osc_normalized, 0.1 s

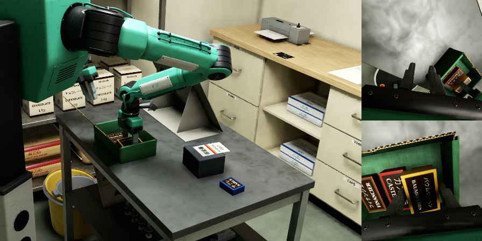R 408 -144 886, 0 0 -100, -52 -86 0, 63. L 543 124 967, 1 -38 -93, 1 -93 38, 26. Base. Camera -1038 -996 1763, 83 37 -42, 43 -90 6

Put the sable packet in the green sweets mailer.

[-0.001, 0.000, 0.060, 0.000, 0.000, 0.000, -0.15, 0.000, 0.000, 0.000, 0.000, 0.000, 0.000, 0.52, 0.000, 0.000, 0.000]
